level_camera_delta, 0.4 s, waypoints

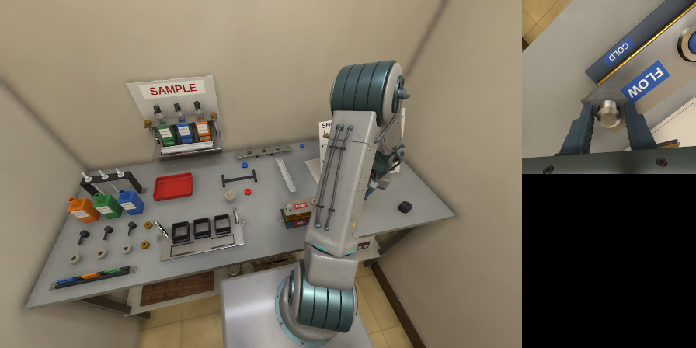R 392 638 463, 0 100 0, -92 0 40, 33. Base. Head -12 49. Camera 736, 0 75 66, 100 0 0

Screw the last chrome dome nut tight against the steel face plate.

R500500500500443500500 B500500500
